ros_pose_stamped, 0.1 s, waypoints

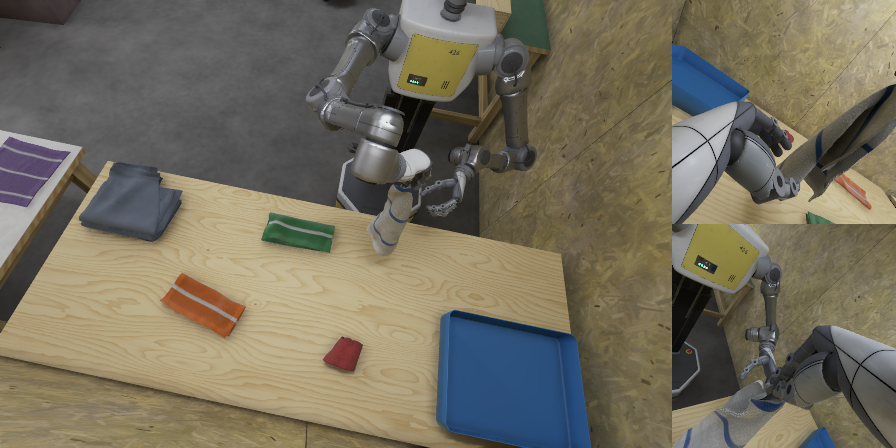R 659 -80 473, -6 25 -97, -66 72 23, 0, tips 17 44 135, 26 55 136, 6 56 135, -11 51 131. L 582 37 270, 35 -88 -31, -93 -37 -1, 38, tips 14 -23 134, 25 -77 135, 7 -77 135, -11 -78 131. Base. Camera 1136 -251 1150, -43 0 -90, -15 99 8
right_pose: {position: {x: 0.6589, y: -0.0796, z: 0.4731}, orientation: {x: -0.354, y: 0.926, z: 0.129, w: 0.015}}
right_gripper: {position: 0.0000}
right_thumb: {thumb_x: 0.0174, thumb_y: 0.0441, thumb_z: 0.1346}
right_index: {index_x: 0.0264, index_y: 0.0552, index_z: 0.1361}
right_middle: {middle_x: 0.0060, middle_y: 0.0559, middle_z: 0.1348}
right_ring: {ring_x: -0.0114, ring_y: 0.0513, ring_z: 0.1311}
left_pose: {position: {x: 0.5818, y: 0.0366, z: 0.2699}, orientation: {x: 0.668, y: -0.458, z: 0.486, w: 0.326}}
left_gripper: {position: 0.0384}
left_thumb: {thumb_x: 0.0140, thumb_y: -0.0227, thumb_z: 0.1342}
left_index: {index_x: 0.0249, index_y: -0.0775, index_z: 0.1353}
left_middle: {middle_x: 0.0065, middle_y: -0.0771, middle_z: 0.1354}
left_ring: {ring_x: -0.0115, ring_y: -0.0781, ring_z: 0.1310}
base: {forward: 0.0000, left: 0.0000, turn_left: 0.000}

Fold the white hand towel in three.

right_pose: {position: {x: 0.6587, y: -0.0793, z: 0.4727}, orientation: {x: -0.351, y: 0.927, z: 0.131, w: 0.014}}
right_thumb: {thumb_x: 0.0238, thumb_y: 0.0884, thumb_z: 0.1073}
right_index: {index_x: 0.0174, index_y: 0.0271, index_z: 0.1207}
right_middle: {middle_x: 0.0051, middle_y: 0.0433, middle_z: 0.1278}
right_ring: {ring_x: -0.0114, ring_y: 0.0516, ring_z: 0.1317}
left_pose: {position: {x: 0.5723, y: 0.0089, z: 0.2821}, orientation: {x: 0.681, y: -0.405, z: 0.528, w: 0.305}}
left_gripper: {position: 0.0319}
left_thumb: {thumb_x: 0.0140, thumb_y: -0.0277, thumb_z: 0.1332}
left_index: {index_x: 0.0249, index_y: -0.0735, index_z: 0.1343}
left_middle: {middle_x: 0.0065, middle_y: -0.0741, middle_z: 0.1344}
left_ring: {ring_x: -0.0115, ring_y: -0.0766, ring_z: 0.1310}
base: {forward: -0.0006, left: 0.0003, turn_left: -0.001}
